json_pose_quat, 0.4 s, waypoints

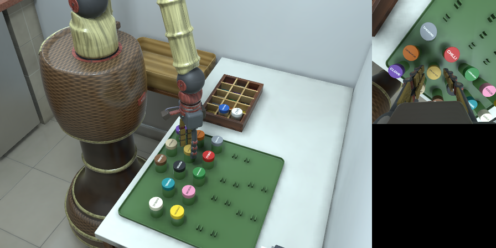R 464 -172 807, 0 0 -100, 66 -75 0, 56. Camera 763 -1011 1702, -26 70 -66, 94 35 0
{"arm": {"position": [0.464, -0.172, 0.807], "rotation": [0.001, -0.936, -0.353, 0.000], "gripper": 0.056}}

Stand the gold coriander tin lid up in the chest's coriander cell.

{"arm": {"position": [0.464, -0.172, 0.800], "rotation": [-0.001, -0.936, -0.353, -0.002], "gripper": 0.037}}
